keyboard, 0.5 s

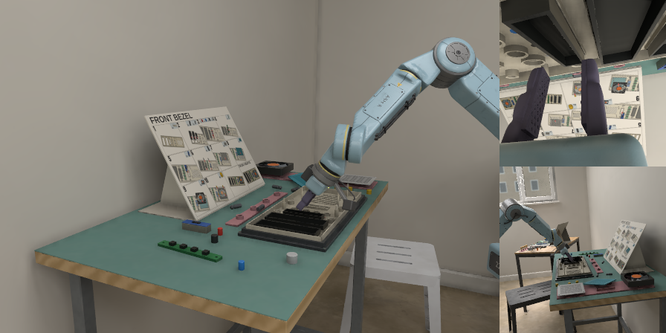R 129 300 967, -51 82 25, -46 -1 -89, 32. Base. Camera 352, 0 21 98, 100 0 0

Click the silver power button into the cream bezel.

> a24 r8 s104 k2 l4 z3
